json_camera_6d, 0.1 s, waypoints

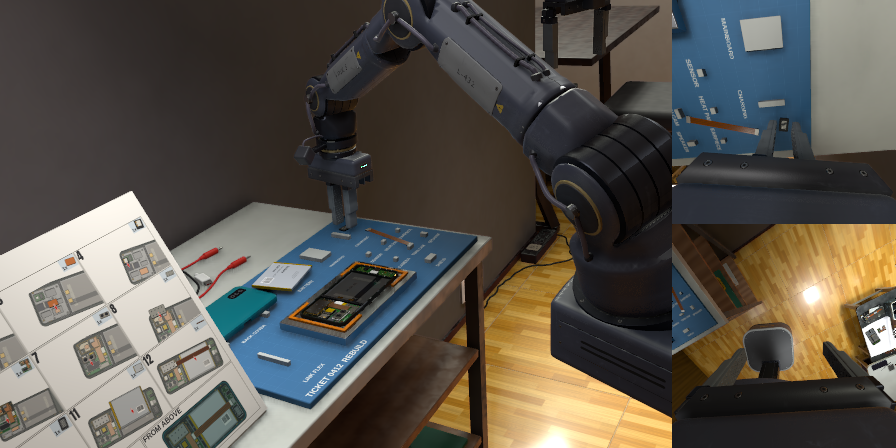R 403 -286 1313, 10 92 39, 82 -30 49, 110. L 15 -10 1369, 10 92 39, -73 -20 65, 21. Base. Camera 557, -10 -91 -39
{"right": {"position": [0.403, -0.286, 1.313], "rotation": [-0.565, -0.268, 0.780, 0.818, -0.301, 0.490], "gripper": 0.110}, "left": {"position": [0.015, -0.010, 1.369], "rotation": [-0.674, 0.348, -0.652, -0.733, -0.199, 0.651], "gripper": 0.021}, "base": [0.000, 0.000, 0.000]}

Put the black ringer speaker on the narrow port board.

{"right": {"position": [0.403, -0.286, 1.314], "rotation": [-0.566, -0.269, 0.780, 0.818, -0.301, 0.490], "gripper": 0.110}, "left": {"position": [0.016, -0.004, 1.371], "rotation": [-0.673, 0.348, -0.652, -0.733, -0.199, 0.650], "gripper": 0.021}, "base": [0.000, 0.000, 0.000]}
